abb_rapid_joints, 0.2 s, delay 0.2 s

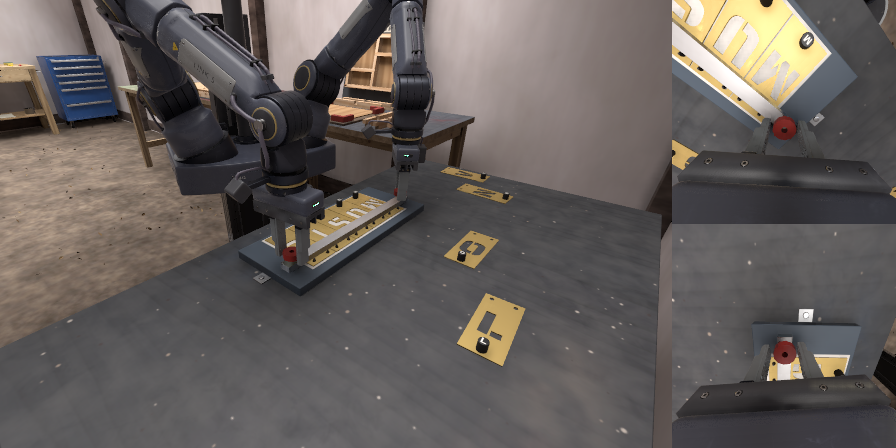R joints -4 57 12 72 -35 60 -85, 576 -100 50, 0 1 -100, -89 -45 0, 38. L joints 14 37 14 106 -41 46 86, 452 233 48, 0 0 -100, -84 54 0, 38. Torso joints 542. Base. Camera 1036 -268 372, -77 42 -48, 48 88 0
T_ROB_R: MoveAbsJ [-4.3,57.5,12.0,72.5,-34.6,59.9,-85.2], vmax, fine, tool0;
T_ROB_R: g_MoveTo 38.1;
T_ROB_L: MoveAbsJ [13.6,36.5,13.6,106.0,-41.4,45.6,86.3], vmax, fine, tool0;
T_ROB_L: g_MoveTo 38.0;
Set_torso [541.6];
Set_base [0.0,0.0,0.0];

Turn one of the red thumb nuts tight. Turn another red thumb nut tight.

T_ROB_R: MoveAbsJ [1.3,59.0,22.1,72.7,-43.8,63.0,-133.6], vmax, fine, tool0;
T_ROB_L: MoveAbsJ [4.7,35.9,2.2,106.0,-33.2,42.2,132.7], vmax, fine, tool0;
